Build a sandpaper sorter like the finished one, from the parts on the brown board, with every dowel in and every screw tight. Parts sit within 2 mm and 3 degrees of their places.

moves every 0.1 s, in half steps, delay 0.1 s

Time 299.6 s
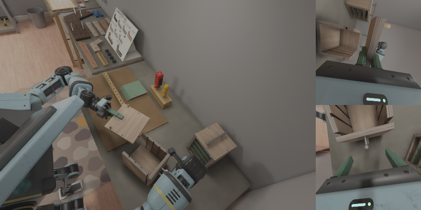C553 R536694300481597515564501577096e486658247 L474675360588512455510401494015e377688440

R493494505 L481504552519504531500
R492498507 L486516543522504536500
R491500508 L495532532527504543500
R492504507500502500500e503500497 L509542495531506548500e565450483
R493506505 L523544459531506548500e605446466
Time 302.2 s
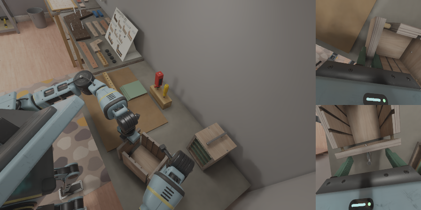C553 R528702307482597515565500576096e487662242 L484707343501600501577500437015e428654396

hold
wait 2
L501502498
L504502498
L505502497
L507502495
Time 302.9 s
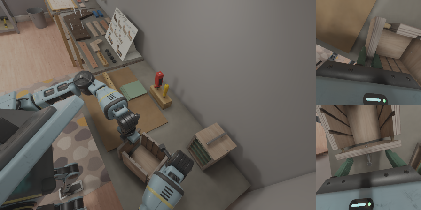C553 R528701307482597515565500576096e487662242 L484707342501600502577500437015e428654395

L507502495
L507502495
L508502493
R499500502 L509502492
R497502503 L510502490
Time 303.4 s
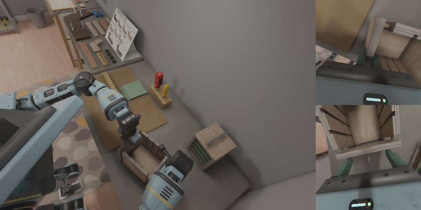C553 R528701307482597515565500576096e487662242 L485707341501600501577500437015e429654394

R496502505 L512502492
L509502492
hold
hold
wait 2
R494500508 L509502492
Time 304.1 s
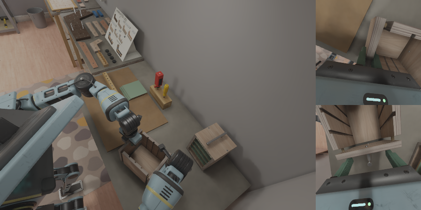C553 R528702307483597515565500576096e487662242 L486707341501600501577500436015e429654393

R491500508 L510502490
R488500511 L513502487
R486500514 L517502485
R482500519 L519502482
R481500518 L521502481e511494470
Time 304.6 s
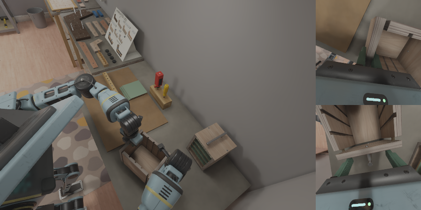C553 R528701307484598514565500576096e487662242 L488707340501600501577500436015e430655391

R482500519 L522502479
L523502478
L524502476
L526502475
L525502472
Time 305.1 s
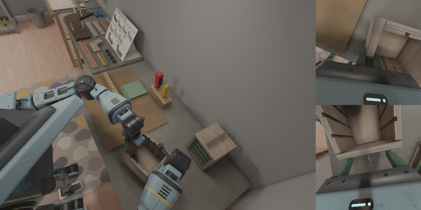C553 R528701307485598513565500576096e487662242 L490707338501600502577501436015e431654388

L525502472
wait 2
L516502477
hold
L517502475
R468502533 L525502469
